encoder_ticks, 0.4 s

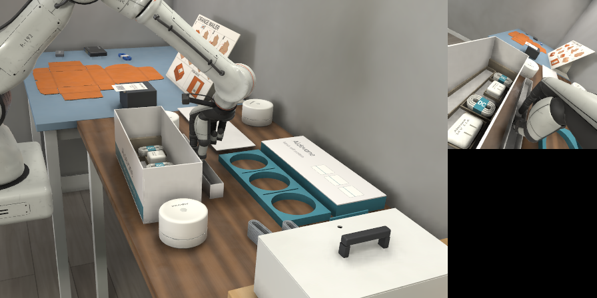R joints 10 35 95 18 79 -137, 585 38 39, -13 1 -99, 9 100 0, 7, tips 21 46 177, 22 87 178, 9 62 105, -14 57 94, -31 56 85. Torso joints 472. Base. Camera 119 -1203 655, 37 84 -41, 92 -38 5
2162,2444,3133,2250,2944,495,7,21,46,177,22,87,178,9,62,105,-14,57,94,-31,56,85,472,0,0,2048

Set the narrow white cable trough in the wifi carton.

2162,2442,3135,2252,2942,493,0,21,52,177,22,83,179,9,62,106,-14,57,94,-30,56,85,472,0,0,2048
